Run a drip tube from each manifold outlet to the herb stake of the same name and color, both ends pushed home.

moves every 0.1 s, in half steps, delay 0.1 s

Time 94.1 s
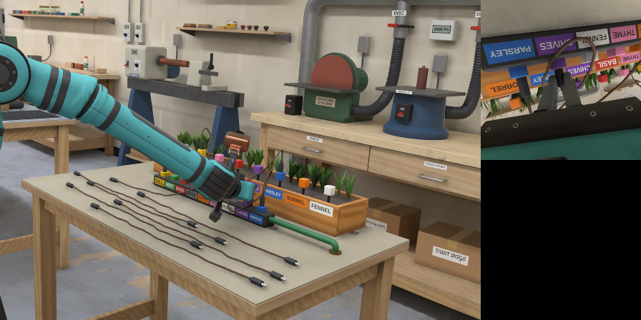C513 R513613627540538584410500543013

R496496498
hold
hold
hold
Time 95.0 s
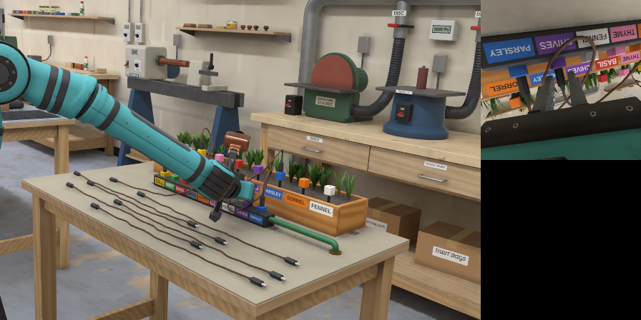C513 R513613627540538584410500543024

R486484474
R473466456498502502500
R459440446494506508500
R453422455488508514500
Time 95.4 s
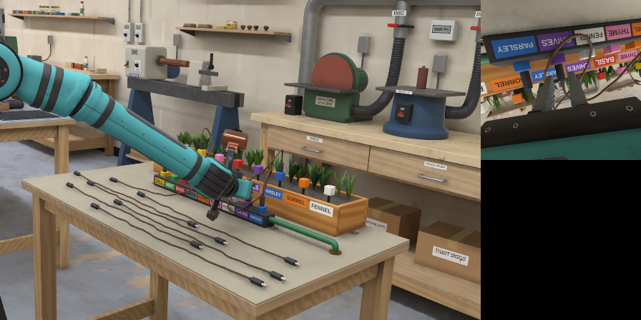C513 R511610623540539583410500543024

R456416475480512520500
R462422492476514524505
R468432508474516528500
R470438516474518530500
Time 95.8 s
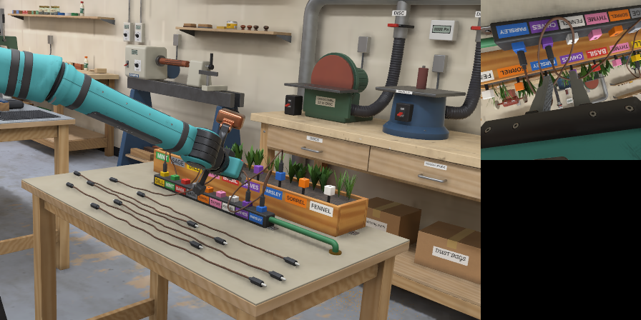C513 R504598619540552576413494549029

R464446524472520530500
R460454528470522532500
R452462535470524532500
R448470539472526532500
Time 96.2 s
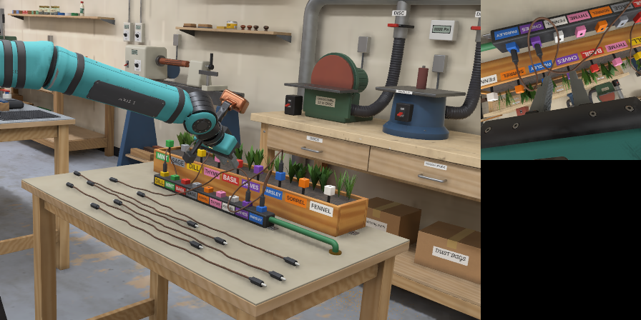C513 R498589623536569562421487560029

R444474541472528532500
R441478543472528532500
R439482547472528532500
R435486551474530532500
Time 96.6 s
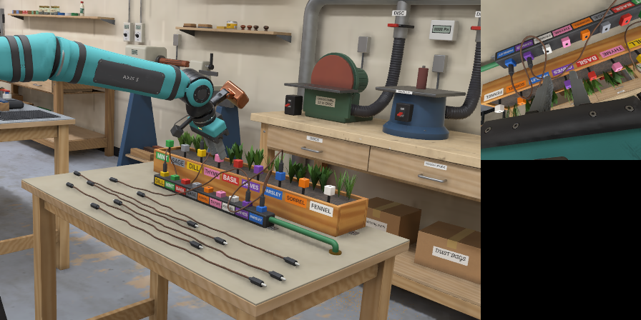C513 R489585630530584545434484573029

R431490555476530530500
R425490557478532530500
R421494561478534528500
R417494565480536526500
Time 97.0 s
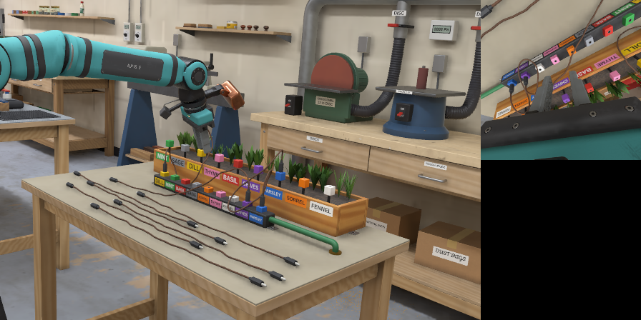C513 R478584639520594528451485586029

R411498571482538524500
R403498575484542524500
R397498579488544520500
R393498583492546518500
